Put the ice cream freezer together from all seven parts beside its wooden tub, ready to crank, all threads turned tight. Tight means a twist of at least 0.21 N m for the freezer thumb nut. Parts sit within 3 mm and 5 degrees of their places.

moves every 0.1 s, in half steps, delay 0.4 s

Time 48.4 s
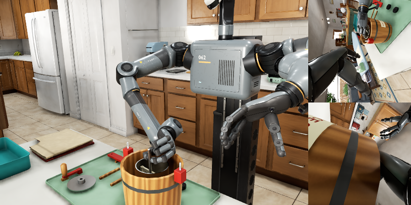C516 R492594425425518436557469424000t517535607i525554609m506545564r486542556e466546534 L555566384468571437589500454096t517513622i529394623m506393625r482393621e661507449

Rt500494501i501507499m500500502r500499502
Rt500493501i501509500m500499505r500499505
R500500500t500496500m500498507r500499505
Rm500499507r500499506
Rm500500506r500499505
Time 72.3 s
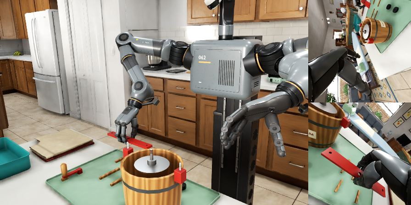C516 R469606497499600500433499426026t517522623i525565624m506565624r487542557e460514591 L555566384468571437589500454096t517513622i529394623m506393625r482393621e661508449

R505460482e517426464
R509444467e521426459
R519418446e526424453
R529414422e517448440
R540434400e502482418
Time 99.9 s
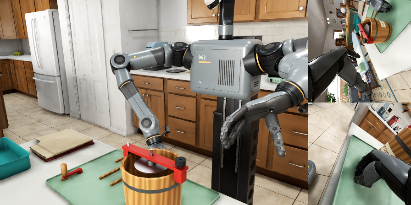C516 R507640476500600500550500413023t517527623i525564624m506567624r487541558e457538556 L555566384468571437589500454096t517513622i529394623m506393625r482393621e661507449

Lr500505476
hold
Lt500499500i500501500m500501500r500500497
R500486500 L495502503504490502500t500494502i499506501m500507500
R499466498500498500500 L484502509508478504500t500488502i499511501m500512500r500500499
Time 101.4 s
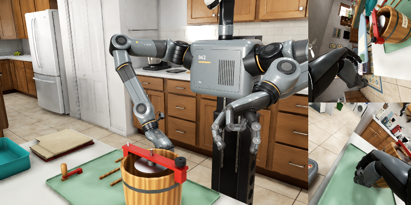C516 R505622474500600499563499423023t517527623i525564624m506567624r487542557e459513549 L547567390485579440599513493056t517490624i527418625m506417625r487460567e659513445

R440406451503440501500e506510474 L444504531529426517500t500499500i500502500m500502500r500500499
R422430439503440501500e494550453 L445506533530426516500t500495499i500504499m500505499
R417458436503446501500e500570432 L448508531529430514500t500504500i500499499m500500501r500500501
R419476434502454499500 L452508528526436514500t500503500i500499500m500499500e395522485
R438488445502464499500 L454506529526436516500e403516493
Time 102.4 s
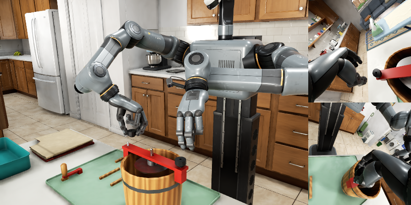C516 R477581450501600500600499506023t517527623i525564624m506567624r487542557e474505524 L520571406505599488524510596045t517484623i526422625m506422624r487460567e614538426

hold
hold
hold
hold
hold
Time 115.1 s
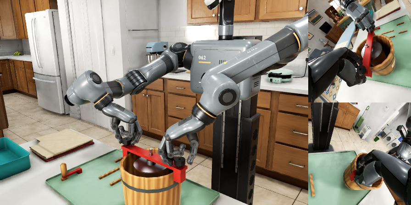C516 R473587449500600501600501493024t517529623i525567624m506570625r487541564e474554526 L515586409500600500600500492036t516479623i526427624m506427624r487460566e613499431

R497502499500514500500 L499500498497486499500
R497500499500514500500r500501497 L500502500498486501500
R497500499500514500500 L500502500500486500500
R497502499500516500500 L497502499500488500500
R497500499500516500500 L498500501500488500500
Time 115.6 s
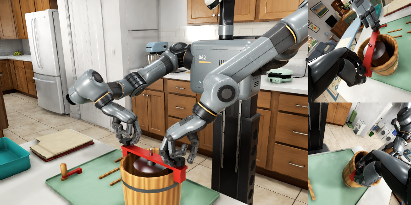C516 R473587449499600501598501479023t517529623i525566624m506570625r487541560e473557529 L516586409501600500600499505036t516479623i526427624m506427624r487460567e610492434

R496500498498514501500 L501498497499486498500e473472524
R496502498498514501500m500491497r500501499 L501498494499486498500e501494504
R496500498500518500500 L500502500502482499500t501498500i500501500m500502500
R496500498501536502500 L499506506503466501500t501495500i500504500m500504500e564560456
R496502498501554502500 L497502502499448503500m500504500e576584448
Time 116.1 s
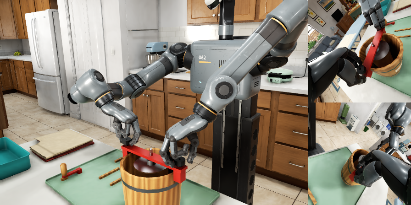C516 R473587449500600501594501466023t517529623i525566624m506570625r487542557e472560533 L516587410500600500598500518036t516479623i526427624m506427624r487460567e603483439

R496500498500560500500 L498494494497440502500t500496500i500504500m500504500e550572463
R494500499498568501500t499511496 L498496497498432501500t500497500i500499500m500504500e514550478
R493502500499590503500 L496500498500410500500t500497500m500504500
R493500500498602501500t499507498i500496499m500494498e501530555 L496502501498406501500i500502500m500501500
R491500501498580501500t500502500i500499500m500498500 L495500503498444501500t501492498i500505499m500502499r500500497
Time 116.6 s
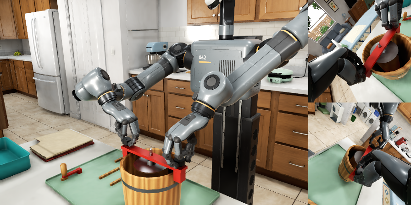C516 R474587449499600502577501437023t518529623i525566625m506570625r486543556e471565539 L516587410501600500587499550029t517475623i526429624m506430624r487460567e612492433

R490500500498556501500t500499500i500501500m500501500 Lt502487496i499507498m500503498
R493500497498546501500t500498500i500501500m500501500e523530499 Li500506499r500500497
R496500501498544501500t500498500i500501500m500502500e576574470 L494502502t503486497i499507499m500504499r500500497
R494502502500538500500t500498500i500502500m500503500e605586452 L493500500r500500497
R496504501503486501500t500495500i500504499m500504499r500499503e565540460 L494500499m500502500r500500497
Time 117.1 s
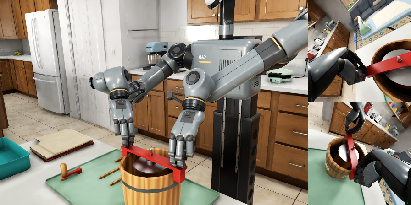C516 R474587448499600501514501401025t518529623i525568625m506571625r486543556e471572552 L516586409500600500540500592024t515473623i526431624m506435624r487460565e608499430

R497504502503422501500t499495500m500501499r500498506 Lt505487497r500500497
R494502502502390499500m500499500r500498508e471460469
R493500500499384498500t499502500i500499500r500499508 Lr500499498
R499500498499382498500t499504500i500501500m500496500
R501500497500384500500m500500499
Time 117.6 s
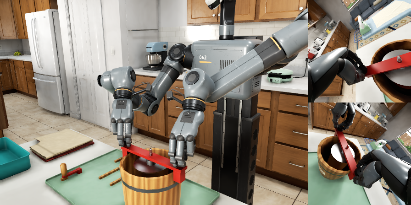C516 R474587448499600501495501400032t518525623i526572625m506574625r486542557e487586545 L516586409500600500540500592021t514473623i526431624m506438623r487460561e607499430

R499500498500382500500t500503500m500501500e468398435 Lr500499499
R497502499501390497500t500503500e473384439
R491502501501432497500t500502500i500499500m500498500
R493500500500482500500t500506499i500497500m500496499r500500498 L496500501500506500500r500499499
R499502498499540503500t500511497i500494499m500493498r500500497 L496500501502546499500
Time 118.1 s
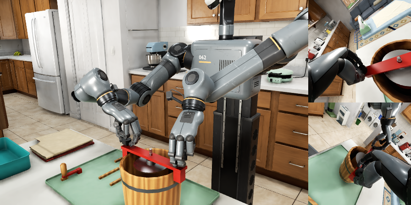C516 R474587449499600501592501460032t517525623i526575624m506572624r487540567e479570533 L516586409500600499540501592022t514473623i525431624m506438623r487459558e607499430

R497502499499588503500t500512497r500500497 L496502501502588499500e553500500
R499500503500590500500t501511497i500495499m500494499r500500497 L497500502500590500500
R500500500499574498500m500493499r500500497 L497500502500576500500e517484508
R499500498499562498500i500496500m500492498r500500497 L497502502502564499500
R498500501498558501500t500510497r500500497 L499502503502560499500
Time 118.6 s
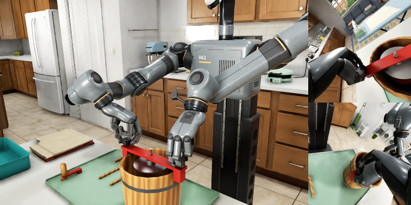C516 R473587449499600501597502478026t517529623i526571624m506570624r487540565e474557527 L516586409501600500560500580021t515473623i525431624m506438623r486457557e611500430

R496500501498554501500t500511497r500500497 L499500503502554499500
R496500501500548500500m500492498 L498500504500548500500e498512494
R496500501500544500500i500496499r500501498e507520522 L496502505503546501500t502489497i499510498m500502499e520552479
R497500499501544502500 L499500506503544501500e520564476
R496500501501546502500t500509498m500493498 L499500506502544499500t501491498i499508498e512564479
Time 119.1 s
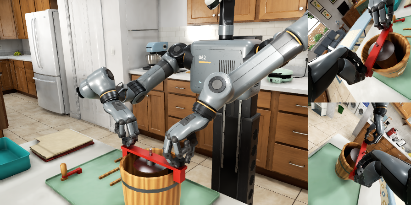C516 R474587449499600501563501422024t518530623i526569624m506570624r487541560e472569543 L516586409501600499597499526021t517471623i526430625m506437623r486457557e615495432

R494500502500548500500t500504499i500499500m500497499 L499500506502548499500t501496499i500503499m500501499
R494500502500552500500t500501500i500501500m500501500r500499501 L502500506502554499500t500501500i500499500m500499500
R496500501501552502500t500499500i500502500m500502500e525528497 L502500506502556499500
R497500499499552503500t500499500i500502500m500502500e582570463 L500500507502556499500t500502500i500499500m500499500
R498502501501524502500t499498500i500502500m500503500e590566455 L502500506502522499500t501503500i500498500m500498500
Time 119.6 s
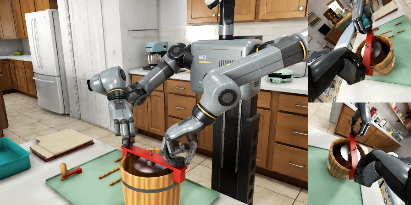C516 R474587448500600501524501403024t518529623i526569624m506570624r487541558e473574550 L516586408500600499599500483021t516471623i526429625m506437623r486457557e617506428

R501502504503470501500t499498499i500502500m500502500 L503500505502468499500t501505500i500496500m500495500
R502500503503430501500m500500499e492484481 L502500503499430498500t501506500i500498500m500492501r500501505e532452512
R498500504500426500500t500496500m500499500r500500502 L499500503499426498500t500504500i500501500m500492501r500503506
R498500501499436498500t499496500i500499500r500500505 L499498503500436500500m500495501r500502507
R499500498500444500500t499496501m500500501r500500505 L500500500500444500500m500499501r500501505
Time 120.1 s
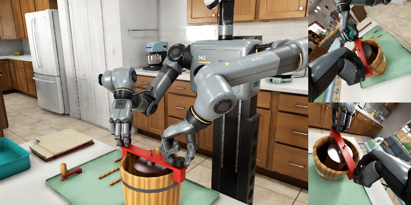C516 R473587448500600501492500400030t518527623i526573624m506573624r487541558e486586546 L515586409500600499588499452027t516475623i526427625m506434623r486457557e613515426

R502500499500446500500r500500504 L502500499500446500500r500500504
R500500500502444499500t499503501i500502501m500496500r500500504 L502500503500442500500t500496500i500505500m500504500e514506500
R501500502502436499500m500495500 L499500506498434501500m500505500e525548487
R500500500500430500500t500505500i500502500m500499500 L497500499499428503500i499506500m500505500e516560484
R502500499500422500500t500502500i500499500m500499500e481438458 L499500496499422503500t500497501i500500499m500505500
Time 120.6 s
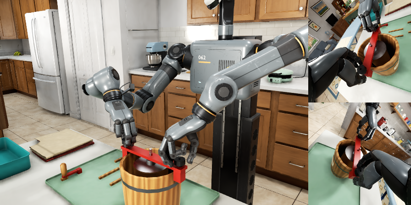C516 R473588449499600501552501414035t517522623i526573624m506573625r487540563e483580541 L516587409501600500599499512036t517479623i526427625m506426624r487460565e618503429

R503500501500404500500t500504499i500496499m500497499e471406450 L499500498498406501500i500499500m500504500
R498500501499406498500t501509498i499493499m500494498r500500497e479398449 L497498502498406501500t500501500i500502500m500501500
R494498502499448498500t501515496i499492498m500493497 L497498502498442501500t501495498i499506499m500501499r500500499e461512496
R497498499500484500500i500495499r500500497 Lt502489497i499508498m500503498r500500497
Rt500508498i500498500m500493498r500500497 Lt502486497i499507498m500505498
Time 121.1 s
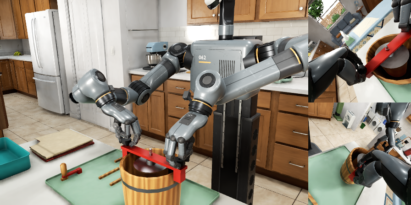C516 R474588448499600501594501467031t517525624i526574625m506571625r487540567e478567531 L516587409501600500570499572027t516476624i526431625m506433625r487460566e620511427

Rt499505499r500500497 Lr500500497
Rr500500497 Lt502486497i499507499m500504499r500500497
Rr500500497 Lr500500497
R502498499500516500500t499507498 L500498500500514500500r500500497
R504498495500560500500r500501498 L498500501502560499500r500500497
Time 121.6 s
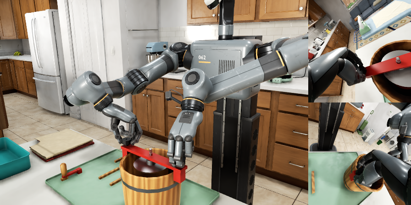C516 R473588449499600501600501501023t518529623i525567624m506570624r487540562e476553524 L515587409500600500540500592024t516475623i525434624m506436623r487460564e613513426

R505494494497592499500 L498498501503594501500
R505494497497592499500t499510498i500498500m500493499r500501498 L500498500501592502500e540480509
R502496496499580498500t499512497m500493498r500501499 L500498500501580502500t501487497r500499498
R501496497499572498500t500515496i500497499m500493498r500501499 L500500500500572500500
R499496498498568501500 L502500499500568500500t501488497m500503499r500499499
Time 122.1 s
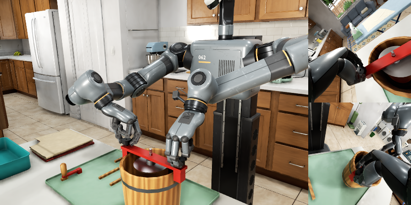C516 R473588449499600501598501481024t518528623i525567624m506569624r487541559e474558528 L515587409501600500557500582023t516475623i525434625m506436623r487460559e616513427

R499496498498564501500t500516496i500497499m500492497e502526538 L502498499500564500500t501489497r500498499
R499496498500562500500t500515496 L502498499500562500500e490524492
R499496498500560500500t500509498i500498500m500495499 L500498500500560500500t501494499i500505499m500502499r500499500e494554487
R499496498500556500500t500501500i500499500m500499500 L503498501501556502500t500499500i500501500m500501500r500501501e488562486
R499496498500552500500t500499500i500501500m500501500 L503498501503554501500t500501500i500499500m500499500e484556491
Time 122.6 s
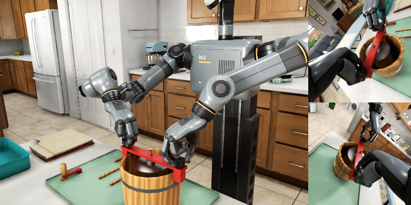C516 R474587448500600500553500415024t517528623i525567624m506568625r486542557e472570545 L515586409501600500599499514023t516474623i525433625m506436624r487459557e621508428

R501496497501550502500t500499500i500502500m500501500e543544485 L501500502502552499500i500499500m500498500
R502498499501546502500t500499500i500503500m500502500e599582454 L501500502500548500500t499502500i500499500m500498500
R499502503502504499500t500498500i500503500m500503500e581556459 L503500501500504500500t500502500i500498500m500497500
R501504502503450501500t501497500i500503500m500504500e522506475 L503502498499450498500t500505500i500495500m500494500r500501503
R501502502501424502500i500501500r500500501 L502500499498424497500t500503500r500501505e546472507
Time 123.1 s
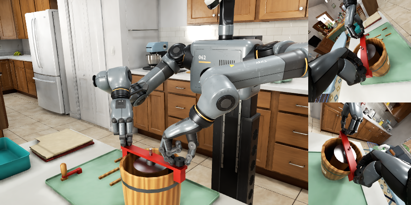C516 R474587448500600500502500400027t517525624i525568624m506569625r486542557e473574552 L515586409500600500592500461026t517476623i526431625m506435624r487458557e618520426

R498500504500422500500t500497499i500501500r500499505 L499498503499422498500i500498499m500496500r500502506
R497500502500426500500r500499505 L499500503500426500500r500501506
R500500500500428500500t499504500i500500501m500497500r500498508 L499500503500428500500t500496500i500504500m500501501r500500505e521506503
R502500499500422500500i500497500m500494499r500499506 L499502503500422500500t500494500i500505500m500504501e518546498
R502502499500416500500i500496500m500494499 L500500500498414501500e507558495
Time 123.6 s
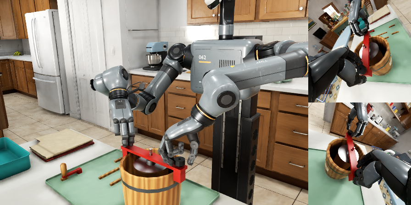C516 R474587448500600500521500402034t518522624i526571624m506573625r486542557e485583544 L516586409501600500598499479035t517480623i526427625m506429624r487459560e621519426

R502502499500408500500t500505500i500495500m500494500e477428448 L499500498498406501500t500496500i499505500m500506500
R502500499500398500500t500500499e470398445 L496500501500398500500t500499500i500501500
R496500498498408501500t499504499i500501500m500500499e481398448 L497500499500406500500t501496499i500502499m500502499r500500499
R495500496500450500500t500510498i500499500m500499499r500500499 L499500498497448499500t502490498i500504499m500503498r500500497
R499500498500504500500t500514497i500497499m500495498r500500497 L502500499499502498500t502485496i500506498m500505497
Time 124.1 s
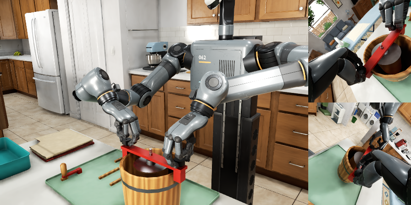C516 R474587448500600500587500450029t517524624i526569624m506568624r487540566e479571533 L516587410501600500581499558028t516475624i526431625m506431625r487460567e625524426

R503500501500562500500t501513497i500495499m500493498 L503500498502560499500r500500497
R504498502500596500500t501515497i500494499m500492498r500500497 L502500499500596500500t502485497i500506499m500505499r500500497
R503498501500598500500t501513497i500495499m500493498r500500497 L502498499498598501500m500505499r500500497
R503498501500590500500t502514496r500500497 L502498496501592502500t501486497r500500497
R501498502500586500500r500500497 L502498496501586502500i499507498r500500497
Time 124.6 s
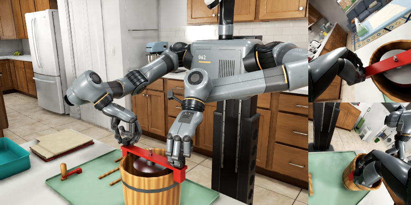C516 R473587448500600500600500495025t517526623i525567624m506567624r487541565e475554524 L515586410500600500545500589024t517475623i525433624m506434624r487460564e617528425

R500498500499580498500t503513497m500493497r500500497e505540550 L501500494499580503500
R502498499500578500500t503512497 L501500494501578502500t499488497r500499498
R502498499500570500500t501505499i500497499m500496499r500500499e509526530 L501498497501572502500t499494498i500503499m500502499r500500499
R500498500498560501500t499500500i500499500m500499500r500500502 L499498498501562502500t499500500i500500501m500499500r500500501e474538494
R503498501498554501500t499499500i500501500m500501500e514522510 L499498498501556502500t500501500i500499500e471552496
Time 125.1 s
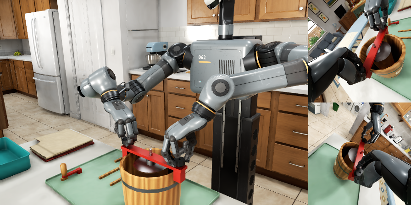C516 R474587448500600501555501417024t516527623i525567625m506567625r487541560e472569544 L515587410501600500599499517023t518473623i525433625m506434624r487460559e626524426

R503498498501552502500t500498500i500502500m500502500e562556477 L501498497501554502500t500502500i500499500m500498500
R500498500500534500500t500498500i500502500m500502500e596572453 L500500500501536502500t500502500i500498500m500498500
R499502503502482499500t501497500i500503500m500503500e557534466 L500500500500480500500t500503500i500497500m500496500
R501502502501434502500t501496500i500504500m500504500r500500502 L502500499499432498500t499505500i500497500m500495500r500501503
R499500503499414503500t501497500r500500504 L501498502499416498500t499503500r500501505
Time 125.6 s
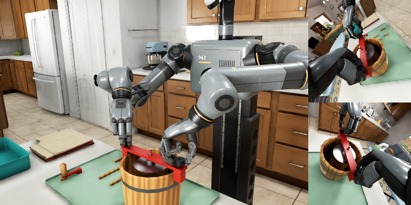C516 R474587448500600500498500400027t516525623i525568625m506569625r487541560e474576551 L515586409501600500590499457026t518475624i526430625m506433624r487459559e620531425

R498500504500416500500r500500504 L498498504500416500500t499502500r500500505
R498500501500418500500t500503500i500498500m500497500r500500504e483462461 L496498505501418502500t499497500i500503500m500502500r500499505e528512505
R499500498500412500500t500506500i500495500m500494500 L497500502501412502500t499494500i499506500m500505500
R501500497500404500500t500505500 L502502499500404500500e492572503
R502500499500398500500t500504500i500495500m500495500e470414445 L499500498499396498500t500495500i500505500m500505500
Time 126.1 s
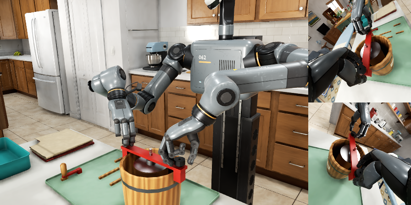C516 R474587448499600500529500404036t517521623i526572625m506573625r487540563e484582543 L516587409502600500599498487035t518479624i526427625m506427624r487460562e624528426

R502500499500390500500t500502500i500499500m500498499e468386442 L499500498499388498500t501498500i500502500m500501500
R496500498499416498500t500509498i500498499m500497498r500500498e483402451 L497498499497412499500t502493499i500505499m500502499r500500498
R496500498499460498500t500514497i500496499m500495498r500500497 L499500498497456499500t502487497i499507498m500504498r500500497e467520501
R501500497499516503500t500514496i500495498m500493497 L503500498500516500500t502486496m500505498
R503500498499572503500t499513497i499494499m500491498r500500497 L503500498500572500500t502484496i499507498m500506498r500500497
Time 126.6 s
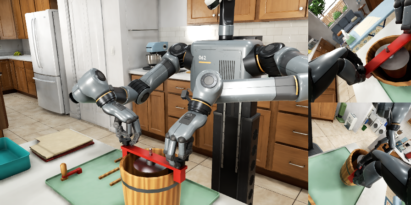C516 R474587448500600500593500462028t518523624i525567625m506567625r487541567e478566530 L515587410501600501573499568027t516475624i525432625m506432625r487459567e624539427

R503500498500600500500r500500497 L503500498500600500500r500500497
R502500499500604500500m500492497 L502498496500602500500i499508498r500500497
R499500498500598500500r500500497e498556574 L501498494501598502500i499509498r500500497
R499500498500594500500 L501498494501594502500r500500497
R499500498500590500500e509542549 L501498494499590503500
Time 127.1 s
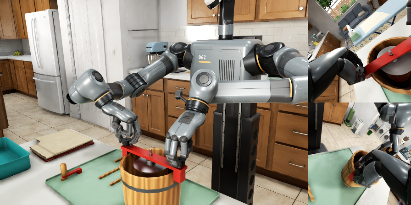C516 R474587448500600500597500475024t518526623i525566624m506567624r487541563e473558530 L515586410500600500562500578023t518474623i525434625m506434624r487459564e621542427

R497500499498582501500t500506499i500497499m500496499 L499498496499582503500t499493499i500505499m500503500
R497498499498566501500t500499500i500499500m500499500r500500501 L501498497501568502500t499500500i500501500m500501500r500500502
R497500499500556500500i500501500m500501500e512518511 L501498497501558502500t500501500i500499500m500499500r500500502
R499500498501552502500t500498500i500502500m500501500e557554480 L501500497501554502500t500502500i500499500m500499500
R500500500501538502500t500498500i500502500m500502500e596574456 L499500498501540502500t500502499i500499499m500498499
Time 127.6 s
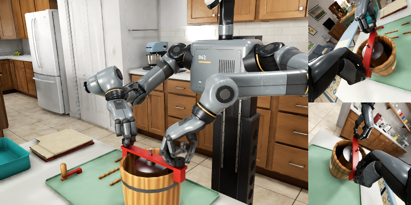C516 R474587448500600500532500405024t517527623i525566624m506567624r487541559e473573548 L515587410501600500600499491023t518473623i525433625m506433624r487459559e626536427

R501500502500484500500t500498500i500502500m500502500e560538464 L500498500500484500500t500503500i500498500m500497500
R502502503501430502500t500496500i500505500m500504500r500500503 L502498499499430498500t499505500i500495500m500495500r500500502
R501500504501412502500t500497500r500500504 L501498502500412500500m500497500r500501504
R497500502500412500500r500500505e479464466 L498498504500412500500t499502500i500498499m500498500r500501504
R497500499499412498500t500504500i500497500m500496500r500500504 L497500502502412499500t499496500i499506499m500502500r500500504e522526507
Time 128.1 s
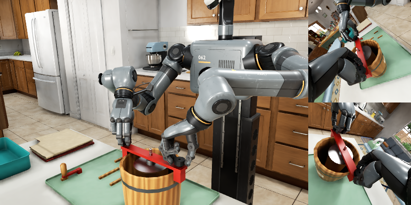C516 R474587447501600500491500400029t517524624i525568625m506570625r487541560e484584547 L515587409500600500587500451029t518476623i526430625m506431624r487459561e617539426

R501502497500406500500t500506500i500495500m500494500 L499502498500406500500t499494500m500504501e504564509
R502500499500396500500i500495500m500494500 L499502498500396500500
R502500499500390500500t500502500m500498500e466398443 L500500500500388500500t500495500i500501500m500505500
R500500500498392501500t500505499m500498499e469384444 L498500501499390498500t501498499m500501499
R494500499498432501500t499512497i500497499m500497498r500500497 L497500502499428498500t502492498i500503499m500502498r500500498
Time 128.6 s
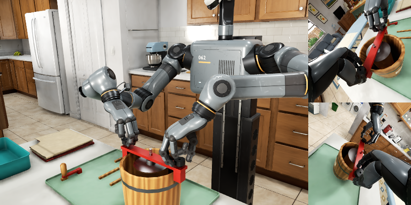C516 R474587448500600500567500426032t517523624i526571625m506571625r487540566e482577538 L515586410501600500595499531032t517478624i526429624m506428624r487460566e627538427

R496500498500476500500t500516496i500495498m500495497 L497500499499472498500t503487497i500506499m500504498r500500497
Rm500494498r500500497 Lt502486497m500505498
Ri500495499m500492498r500500497 Lt502486497i500505499m500505499r500500497
Rr500500497 Lt502486497i500506499m500505499r500500497
Rt499513497r500500497 Lr500500497
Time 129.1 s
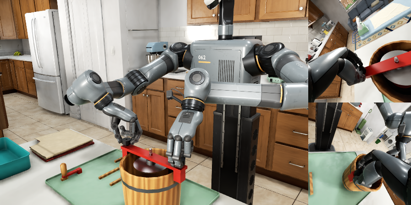C516 R473587448500600500600500499025t519526623i525566624m506567624r487541565e476554524 L515586410500600500541500591026t516475623i525433624m506432624r487460565e617548428

R502500499500504500500r500500497 L501500497500506500500r500500497
R502500499500544500500 L501500497500544500500
R501502497501588502500r500501497 L501502497502588499500r500499497
R502500499500604500500 L502500499501606502500
R501500497499604498500 L501502497501604502500e540462499
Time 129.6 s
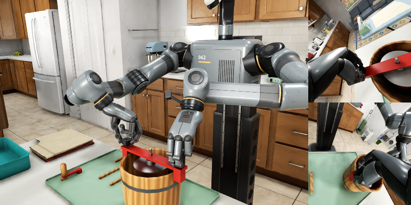C516 R473587448500600500600500499024t519526623i525565624m506566624r487541560e476553524 L515586410500600500541500591024t516474623i525434624m506434624r487460561e616548428

R499500498500600500500r500501499 L501500497501600502500t501486496r500499499
R497500499500594500500 L501500497501596502500
R497500499500588500500t501509498i500497499m500495498 L501500497501590502500t500491498i500505499m500504499
R497500499500574500500t500502500i500499500m500498500 L501500497501574502500t500498500i500502500m500501500
R497500499500560500500t500499500i500500499m500499500r500499501 L499500498501562502500t500501500i500501500m500500499r500501501
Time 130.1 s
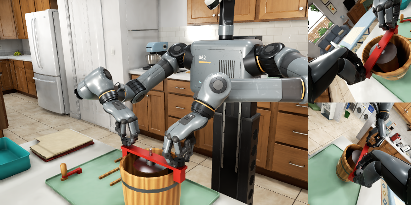C516 R474587448500600500567501426024t517526623i525565624m506567625r487542557e472568540 L515586410501600500595499532024t516473623i525433625m506433624r487458557e627542428

R499500498500552500500t500498500i500501500m500501500e542544491 L499500498501556502500t500502500i500499500m500499500
R499500498500548500500t500498500i500502500m500501499e600584455 L500500500501552502500t500502500i500499500m500498500
R499502503502506499500t500498499i500502500m500502499e586562456 L502500499500506500500t500502500i500498500m500497500
R501504504503446501500t500496500i500505500m500504500r500500502e524508471 L502500499499444498500t500504500i500496500m500496500r500500502
R501502502501410502500m500504500r500499505 L501498502501410497500t500504500r500501505
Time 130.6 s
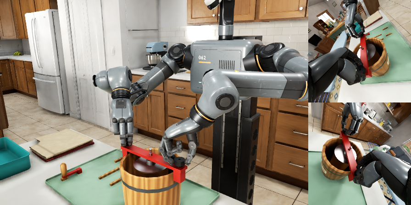C516 R474587448499600500503500400026t517525624i525567624m506568625r487542557e472574552 L515586409500600500592500462026t517475624i525431625m506432624r487458557e621541426

R499500503500404500500r500499505 L498498504500406500500i500498499m500498500r500501506
R498500501500406500500t500503500i500499501m500497500r500499507 L498500504500406500500t500497500i500504499m500502500r500501507e528528510
R499502498500402500500t500506500i500497501m500495500 L498502501500402500500t500494500i499506500m500504500e506574515
R501502497500394500500i500496500m500495500 L499502498500394500500i500504500m500504500
R503500498500390500500t500505500i499494500m500495500e470402438 L501500497500388500500t500495500i500504500m500504500
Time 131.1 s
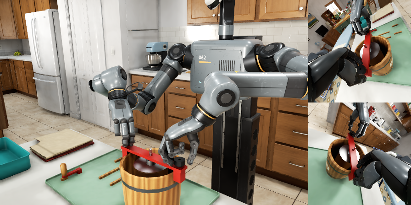C516 R474587448500600500535500406035t517521624i526572624m506573625r487541561e484582543 L516586409501600500600499493035t517479624i526427625m506428624r487459561e624539427

R502500499500392500500t500503499i500498499m500499499e473386439 L498500501499388498500t500499500i500501500m500499500
R496498501500428500500t499510498i500497499m500498499r500500498 L497500502499424498500t502493498i500503499m500501499r500500499
Rt499515496i500496498m500496498r500500497 Lt503488497i500506499m500504499r500500497
R502502499500534500500i500495499m500494498 L501500497500534500500t502485496i499507498m500506498
R503500498499586503500t500513497i500494499m500493498r500500497 L502498499500586500500i500505499m500504499r500500497
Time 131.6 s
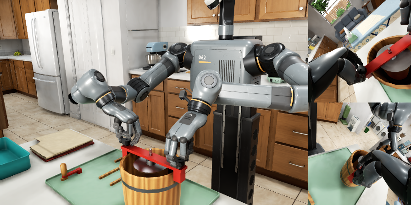C516 R474587448500600500597500478028t518523624i525567625m506567625r487540566e477564529 L515587409500600501561499579026t516475624i525432625m506433624r487460567e622551429

R503500498499606503500r500500497 L503498498500606500500t501484497i500506499m500504499r500500497
R502500499500608500500r500500497 L502498496501608502500t501486497r500500497
R499500498499604498500r500500497 L501498497499606503500m500506498r500500497
R499500498499600498500e506544562 L501500497499602503500i499508498r500500497
R497500499499590498500t501508498i500497499m500495498 L501498497501592502500t500491498i500505499m500504499r500500499
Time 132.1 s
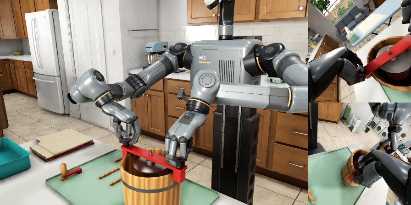C516 R474587448499600500591501459024t518526623i525565624m506567624r487540563e474560531 L515587410501600500574499567024t517474623i525433624m506433624r487460563e621552429

R497500499500572500500t500502500i500499500m500499500r500500501 L501498497501574502500t500498500i500501500m500501500r500500501
R498500501500558500500t500499500i500501500m500501500e506514515 L501498497501560502500t500501500i500499500m500499500r500500502
R502500499500552500500t499498500i500501500m500501500e541542489 L499500498501556502500t500502500i500499500m500499500
R500500500502548499500t500498500i500502500m500502500e594576457 L500500500501550502500t500502500i500499500m500498500
R498502501503500501500t500498500i500502500m500502500e577552457 L500498500500500500500t500503500i500498500m500497500
